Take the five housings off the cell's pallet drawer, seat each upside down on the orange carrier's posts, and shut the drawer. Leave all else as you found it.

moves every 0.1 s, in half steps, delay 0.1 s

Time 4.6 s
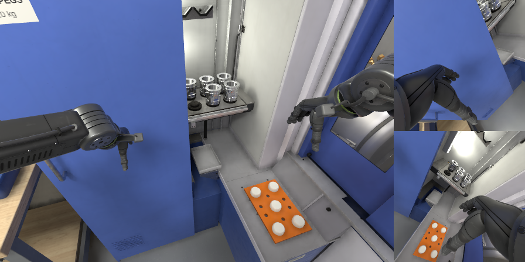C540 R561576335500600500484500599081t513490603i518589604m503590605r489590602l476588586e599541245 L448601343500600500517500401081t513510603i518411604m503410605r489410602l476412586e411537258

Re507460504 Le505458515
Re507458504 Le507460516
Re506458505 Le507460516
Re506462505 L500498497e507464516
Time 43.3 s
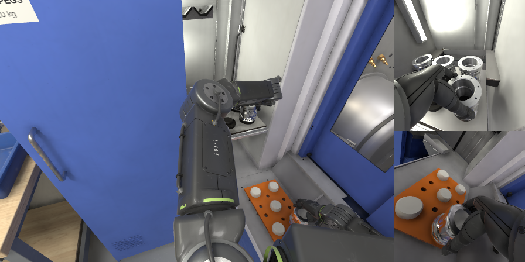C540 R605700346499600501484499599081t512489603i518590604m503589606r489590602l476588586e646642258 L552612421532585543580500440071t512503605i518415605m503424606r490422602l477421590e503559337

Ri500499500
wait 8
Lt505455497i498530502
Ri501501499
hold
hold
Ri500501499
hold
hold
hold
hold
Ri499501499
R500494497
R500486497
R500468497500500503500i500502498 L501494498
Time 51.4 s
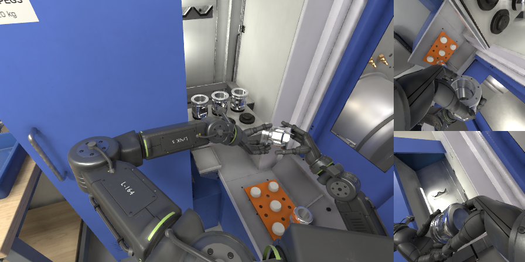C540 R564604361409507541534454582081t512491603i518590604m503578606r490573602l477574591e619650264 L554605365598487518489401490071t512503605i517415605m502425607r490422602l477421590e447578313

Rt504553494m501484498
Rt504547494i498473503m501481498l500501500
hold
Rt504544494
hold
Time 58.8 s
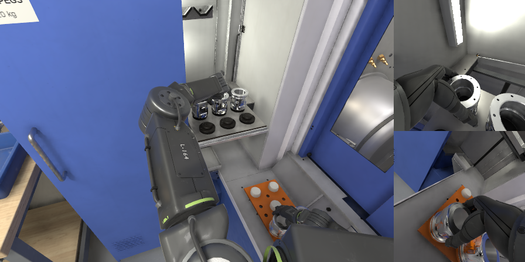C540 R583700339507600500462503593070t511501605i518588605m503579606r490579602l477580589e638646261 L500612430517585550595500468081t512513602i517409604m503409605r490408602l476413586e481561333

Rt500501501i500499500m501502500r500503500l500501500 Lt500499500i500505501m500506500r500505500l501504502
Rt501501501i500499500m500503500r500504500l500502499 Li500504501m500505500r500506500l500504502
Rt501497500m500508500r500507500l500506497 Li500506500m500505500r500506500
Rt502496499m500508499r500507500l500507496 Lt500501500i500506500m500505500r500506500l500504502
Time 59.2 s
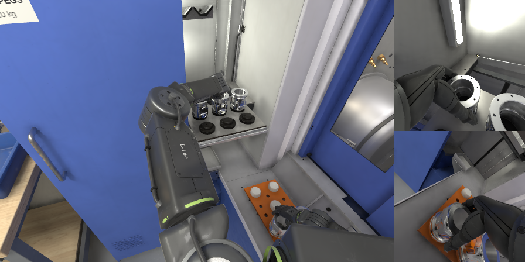C540 R583700339507600500462503592078t511495605i519589604m503582606r489583603l477581589e638646261 L500612429517585550595500468081t513511603i517416605m503415605r490415602l477418589e481561333

Rt503495499i499501500r500506500l500506497 Lm500505500r500506500
Rt503496499i499500500l499504498 Lm500505500r500506500l500504502
Li501500500m500505500r500506500l500504502
Lm500505500r500506500l500504501
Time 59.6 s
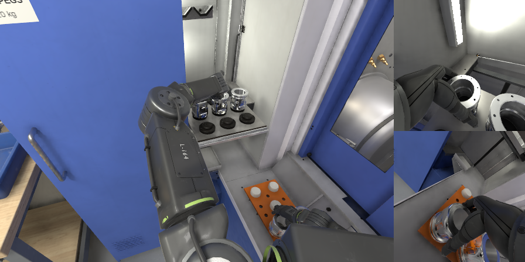C540 R583701339507600500462503592081t513488603i518589604m503589605r489590603l476588586e638646261 L500612430517585550595500468080t512514602i517420605m503422605r490423602l477422591e480561333

Lm500501500r500505500l500505501
Rt501500500 Lt500479505i499511501m500504500r500501500l500501500
Lt501459504i499521500m500509499
Rt500501500 Lt502445498i499529498m500515498l499496499
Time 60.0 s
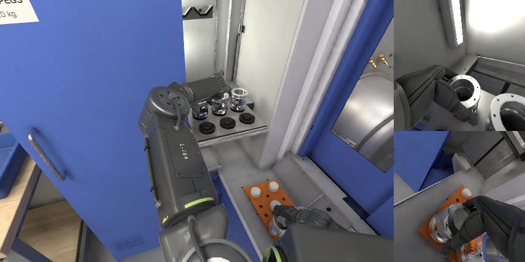C540 R583701339507600500462503593081t514488603i518589604m503589605r489590603l476588585e638646261 L500612429517585550595500468076t512510603i518421605m503423605r490428602l478430593e480561333

R501498498t499501500 Li499530498m500516498
R501490498 Lt504454496i499532497m501517497
R500478500 L498496499i499533497
R500454500500500503500 L498492499
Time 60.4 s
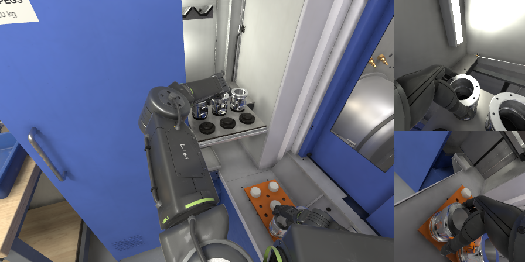C540 R583700339507600500462503593081t513489603i518589604m503589605r489590603l476588585e638646261 L500612429517585550595500468068t511502605i518420605m503423605r490427602l477427592e480561333

R499430502502500507500 L497484497
R498406506504502520500 L502472488
R498390512509506536500 L508460475
R497378516511508552500 L522458450500500494500
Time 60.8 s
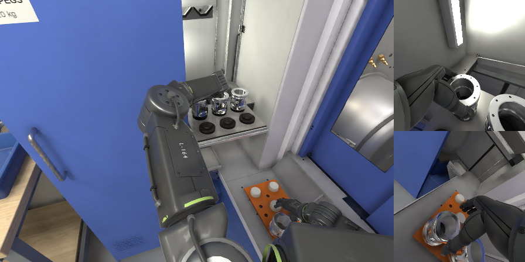C540 R582687340500600501463499593081t513489603i518589604m503589605r489590603l476588585e641644261 L500610429517585550595500468067t512501605i518420605m503423605r490427602l477426592e480560333

R497370519515510563500e544478488 L537464426496500486500
R496366523515510568500e540478487 L551472412491502471500
R498366524516510571500 L561482410487504457500t503458497m501517498
R496366526516510571500 L567490412483506443500
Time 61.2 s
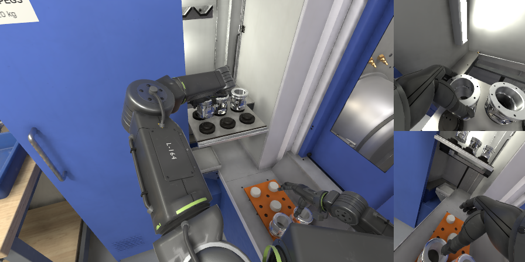C540 R580664344464593511473478594081t513489603i518589604m503589605r489590603l476588585e648641259 L507605417527584548594488468067t512501605i518420605m503423605r490427602l477426592e473555329

R495368525517510572500 L568496414481508433500e442510469
R495368525517512572500 L570498415479508429500e444516468
R495370525517512572500 L570498415480508428500
R492370525517512572500 L570500415479508429500
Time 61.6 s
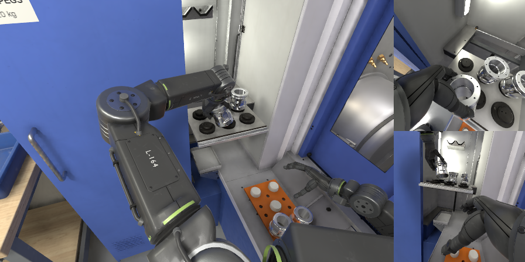C540 R578640349430568522492461592081t513489603i518589604m503589605r489590603l476588585e651639257 L520605402559571537581450468067t511501605i518419605m503423605r490427602l477426592e463555323

R492372525517510572500 L570500415479508429500
R491374523517510572500 L573502415479508427500
R491382523515510568500 L573502415479508427500
R492404519513510556500 L573502415480508428500
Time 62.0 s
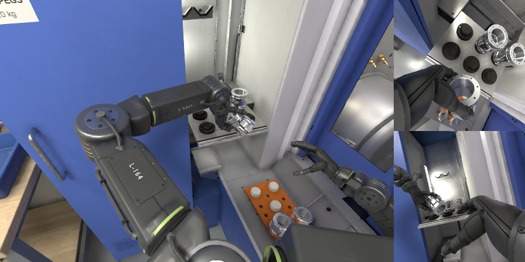C540 R576616354410531532516454587081t513489603i518589604m503589605r489590603l476588585e646643258 L534605387586544527550418473067t511501605i518419605m503423605r490427602l477426592e454562318

R494430513510508540500 L573502415480508428500
R498458506506504524500 L573504418480508431500t505459497i499535497e476546482
L569502422482506435500e486542488
L556502437484504447500
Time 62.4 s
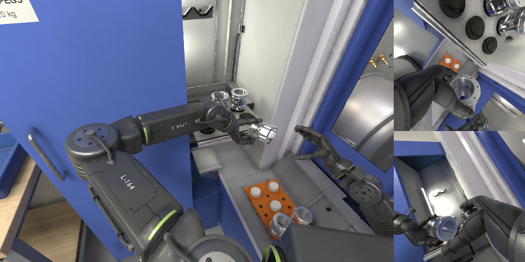C540 R575604357407508537529454584081t513489603i518589604m503589605r489590603l476588585e636647261 L547605372598507520510402483067t511501605i519419605m503423605r490427602l477426592e448570314

L539500454488504461500
L522498474
L509498487498502490500
hold
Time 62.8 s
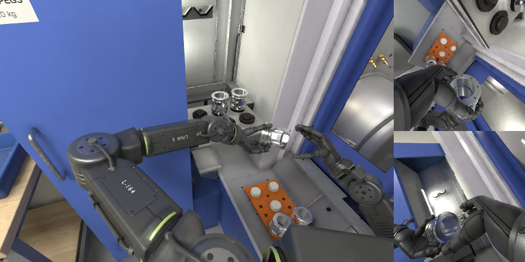C540 R575604357407507537529455584081t513489603i518589604m503589605r489590603l476588585e635647261 L554604365598488518489401489067t511501605i519419605m503424605r490427602l477426592e447575313

hold
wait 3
R501500496 L505496497t505460497i498536496
hold
hold
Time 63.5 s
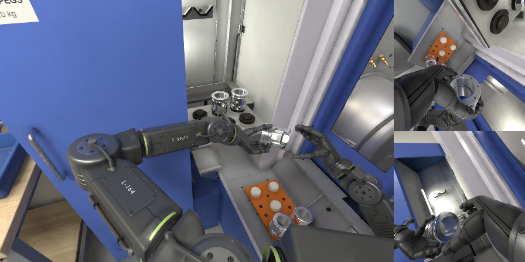C540 R575604357407507537530455584081t513489603i518589604m503589605r489590603l476588585e635647261 L554604365598487518489401489067t512501605i519419605m503424605r490427602l477426592e447576313

R503500497
hold
hold
hold
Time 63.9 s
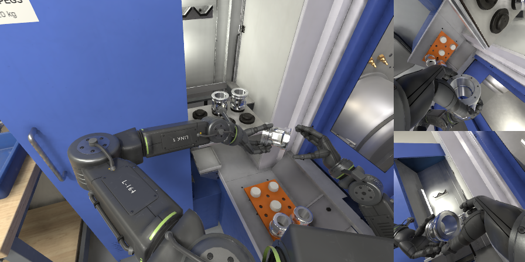C540 R575604357407507537530455584081t513489603i518589604m503589605r489590603l476588585e635647261 L554604365598487518489401489067t513501605i519419605m503424605r490427602l477426592e447576313

R500498497
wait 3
R490500499502504504500
R476502503503508505500
R457504511503512505500
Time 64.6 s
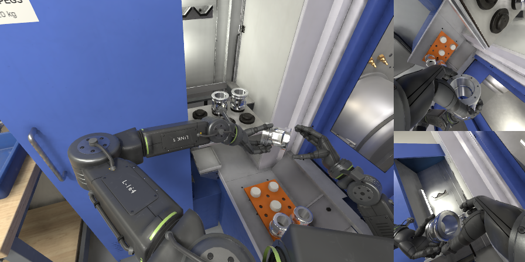C540 R574604357408506538531455583081t513489603i518589604m503589605r489590603l476588585e634648261 L554604365598487518489401489067t513501605i519419605m503424605r490427602l477426592e447576313

R445504516503510505500 Lt503461497i498537496m502516498
R447504516502508504500
R461500512
R479500506
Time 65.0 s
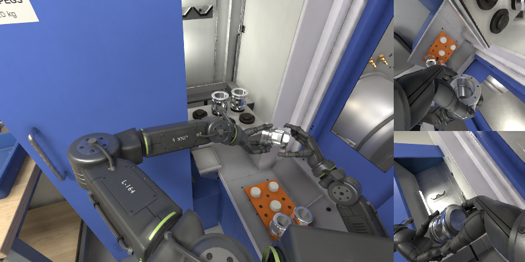C540 R565605360410503543537454581081t513489603i518589604m503589605r489590603l476588585e620651261 L554604365598487518489401489067t512501605i518419605m503424605r490427602l477426592e447576313

hold
hold
hold
Rt500504501i500496502m500499500r500499500l500499501
Rt499512502i500495502m500494500r500493500l501495503
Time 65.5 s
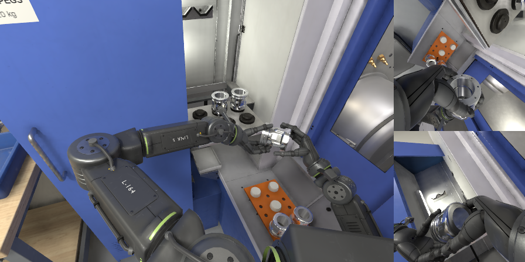C540 R564605361410503543538454581081t513489603i518590604m503589605r489590603l476588585e616652262 L554604365598487518489401489067t512501605i518419605m503424605r490427602l477426592e447576313

Rt499517502m500488500r500488500l501491505
Rt500503501i500497501m500488500l501491504
Ri500499501m500488500r500490499l500491504
Rt500505501i500497501m500501500r500500499l500497501
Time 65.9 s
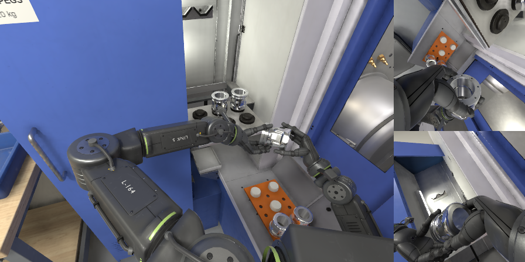C540 R564605361410503544538454581078t512495604i518590604m503579605r489579603l477579590e616652262 L554604365598487518489401489066t512501605i518419605m503424605r490427602l477426592e447576313

Rt501530501i499488504m500497500r500502500l500502499
R500498497t502549494i499477505m500492499
Rt504555488i499470505m500486499
Rt505550488i499468504m501486498
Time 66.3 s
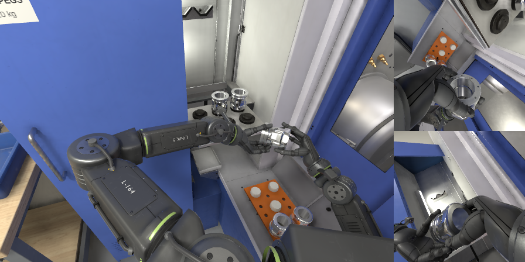C540 R564605361410503544538454581070t511502604i518591603m503579605r489579602l478577591e616652262 L554604365598487518489401489066t512501605i518419605m504424605r490427602l477426592e447576313

Rt505547489i498470505 Lt503460497m501515499
L504498495
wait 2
Lt502473500i498524500m501510499
Lt500494501i499506501m500502500
Lt500501500i500499500m500499500r500499500
Rt506548489 Lt500501500i500499500m500499500r500498500l500498499
Lt500501500i500499500m500499500r500497500l500497499
Lt500501500i500499500m500499500r500497500l500496499
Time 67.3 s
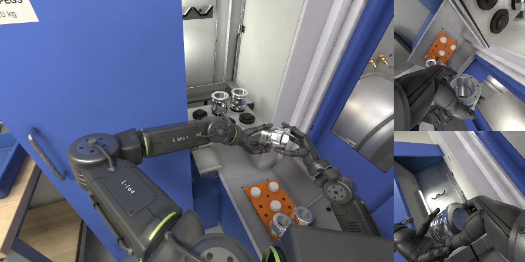C540 R564605361410503544538454581070t511502604i518591603m503578605r489579602l477578591e616652262 L554604365598487518488401489073t512504605i519415604m503421606r490426602l477426592e447576313

Lt501506499i499498501m500491500r500491500l499491496
Lt501514494i499490497m500482497r500484498l500487493
Lt501516492i499491496m500485496r500486498
L503498497t500510495i499494497m500493497r500489498l500491495
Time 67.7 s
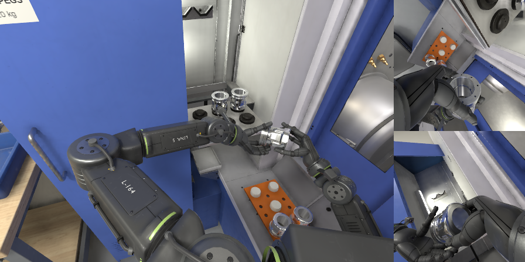C540 R564605361410503543538454581070t511502604i518591604m503578605r489579602l477578591e616652262 L554604365598487518488401489081t513514602i518407603m503408605r490413601l477416587e447576313

Lt500501500i499494497l499494497
Lt500496502
Li499498498
Lt500497500i500504501
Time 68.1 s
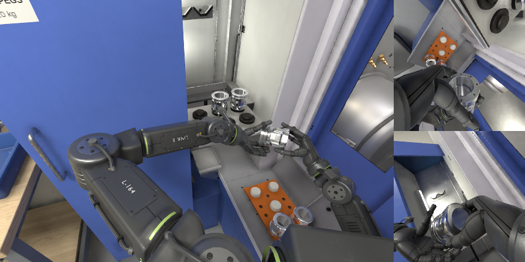C540 R564605361410503543537454581069t511502604i518590604m503578605r489579602l477578590e616652262 L554604365598487518488401489081t513517600i517401600m503405603r490405600l476408583e447576313

R505496497t507548488i497470504 L498500496
R515496492 L491500495
R527500486500500497500 L480500496500500503500i500502501
R542512481498498490500 L464498506502500510500
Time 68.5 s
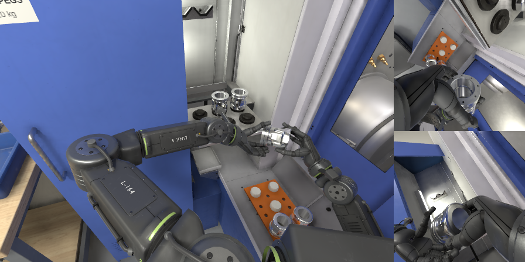C540 R565605360410503543537454581070t512502604i517591603m502578605r489579602l477579590e617652262 L553605365598487518489401489081t513515600i517405601m503405603r490405600l476408583e447576313

R550532482494496479500 L453496521507500522500
R546560489487494463500 L451490548514502539500
R538584498484492447500 L452484572520502554500
R532600506481490436500 L455478590522502564500
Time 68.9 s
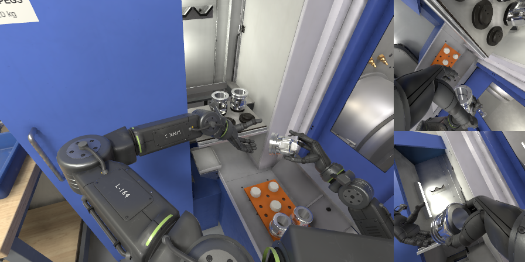C540 R572613358411520541528453584070t512502604i517591603m502578605r489579602l477579590e629650259 L545604370599501517504401484081t513515600i517406602m503405603r490405600l476408583e445575310

R526608509479490432500 L457474597524500568500e550440546
R525612511477490431500 L460474600524500570500
R523612509479490429500 L460474600526500572500
R522612508479490429500 L461474598526500572500
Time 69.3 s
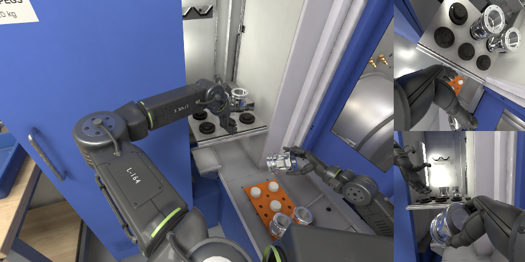C540 R577634360425559530504458591070t512502604i517591603m502578605r489579602l477579590e642644262 L537602388591538518542414470081t513515600i517407602m503405603r490405600l476408583e452566317

R521612510479490429500 L461476598526500572500
R519614511477490428500 L462476597526500572500
R519614511477490428500 L462478597527500573500
R518614510477490431500 L462478597527500573500
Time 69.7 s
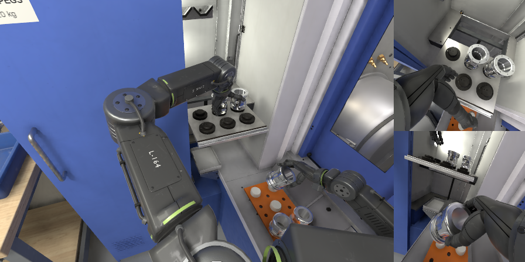C540 R581657362456589516482475595070t513502604i517591603m502577605r489579602l477579590e645640269 L529599406568569525572444458081t513515600i517407602m503405603r490405600l476408583e466557325

R516612509479492435500 L464480595527498570500
R512606508484492445500t503548489 L467482588525498566500
R509592505488494458500 L472484573523500556500
R504568501492496475500 L481488550516500540500
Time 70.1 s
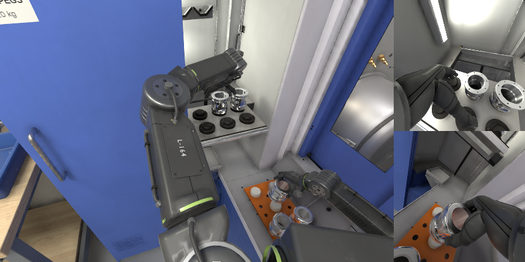C540 R585678363492600502471495596070t513502604i517591603m503577605r489579602l477579590e640639278 L521597423535586536587484453081t513515600i517407602m503405603r490405600l476408583e482553332

R501542498 L491492526510500525500
L497494510
R500504497501500498500
hold
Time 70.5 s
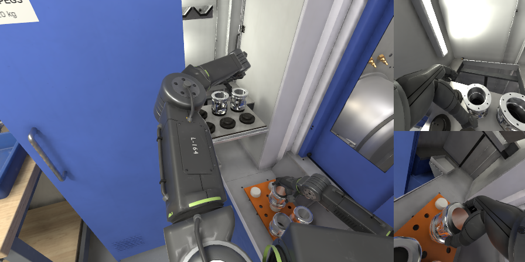C540 R586686364500600500470500595069t513502604i517591603m503577605r489579602l477579590e637639280 L519596429523588541588499452081t513515600i517407602m503405603r490405600l476408583e489554334

hold
Rt502548489i500470505
hold
hold
R498492499
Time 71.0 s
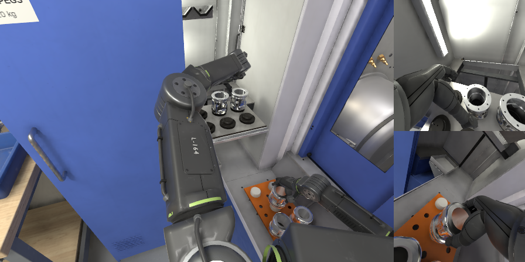C540 R586686364500600500470500595069t512502604i518591604m503577605r489579602l477579590e636640280 L519596429523588541588500452081t513515600i517407602m503405603r490405600l476408583e489554334

hold
hold
hold
R503502500 L502508501
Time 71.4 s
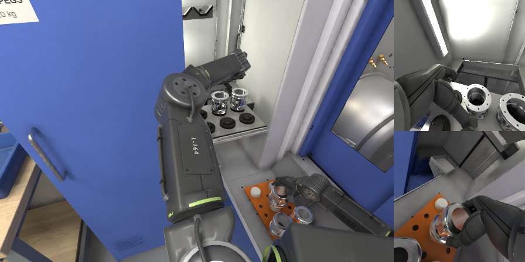C540 R586686364500600500470500595069t511502604i519590604m503577605r489579602l477579590e636639280 L519596429523588541588500452081t513515600i517407602m503405603r490405600l476408583e489554334

R506512500499500502500 L505520507
R509526502497500503500 L509540518
R509538502 L512556526
R507546501 L514562527
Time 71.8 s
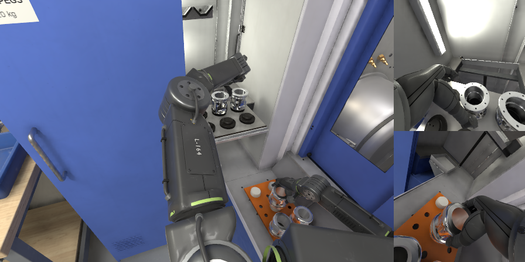C540 R587689364499600499470501595069t511502604i519590604m503577605r489579602l477579590e636640280 L520600431523588541588500452081t513515600i517407602m503405603r490405600l476408583e491556335

R504544498 L513560524
R500538497 L511546518
R498532496t506548489i497470504m501487499 L508532512
R500522497 L505516504
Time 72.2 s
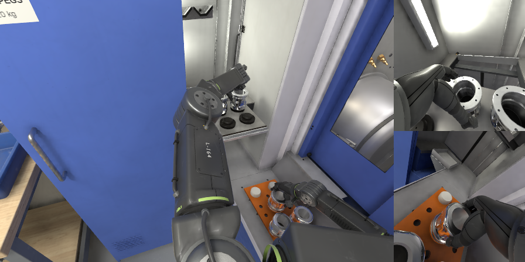C540 R587697364499600499470501595069t511502604i519590604m503577605r489579602l477579590e634641279 L522611436523588541588500452081t513515600i517407602m503405603r490405600l476408583e499564338

R500514497 L503508500
hold
R498500499
hold
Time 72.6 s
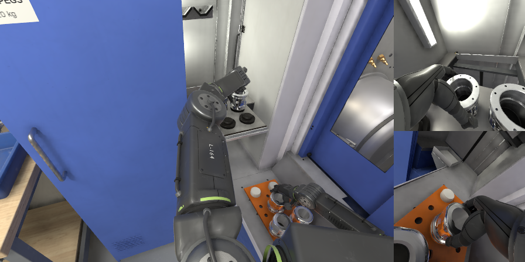C540 R587700364499600499470501595069t512502604i518591604m503577605r489579602l477579590e633641279 L523612437523588541588500452081t513515600i517407602m503405603r490405600l476408583e501566338

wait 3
L498498496
L497496495
hold
hold
L498498496
